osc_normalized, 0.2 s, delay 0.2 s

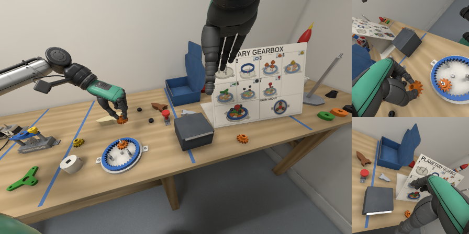R 472 20 276, 0 0 -100, 100 0 0, 96, tips 15 -12 123, 21 106 124, 4 106 125, -13 107 122, -28 104 102. L 471 326 113, 1 0 -100, -22 98 0, 5, tips 15 -32 124, 16 -60 126, 7 -45 63, -10 -43 56, -22 -41 51. Base. Camera 205 24 385, 72 23 -66, 25 -97 -7

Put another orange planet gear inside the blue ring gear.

[0.000, 0.000, 0.000, 0.000, 0.000, 0.000, -1.00, 0.000, 0.000, 0.000, 0.000, 0.000, 0.000, 0.000, 0.000, 0.000, 0.000, 0.000, 0.000, 0.000, 0.000, 0.000, -0.249, -0.008, -0.032, -0.001, -0.010, -0.248, 1.00, 0.000, 0.000, 0.000, 0.000, 0.000, 0.000, 0.000, 0.000, 0.000, 0.000, 0.000, 0.000, 0.000, 0.000, 0.000, 0.000, 0.000, 0.000]
